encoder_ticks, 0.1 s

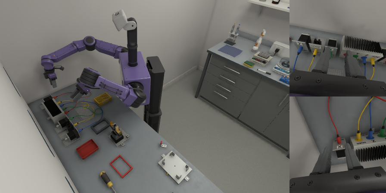R joints 110 23 57 59 93 87 153, 660 -193 1014, 10 5 -99, -50 87 0, 36. L joints 126 -3 59 110 37 113 101, 482 26 1042, 73 44 -52, 51 -86 0, 36. Torso joints 776. Base. Camera 194 1000 1933, -17 -70 -69, -98 20 3
3295,2313,2701,2724,3107,3036,3787,36,3478,2019,2717,3303,2470,3331,3202,36,776,0,0,2048

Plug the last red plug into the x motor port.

3379,2319,2697,2725,3110,3134,3736,36,3478,2020,2717,3303,2470,3331,3202,36,775,0,0,2048
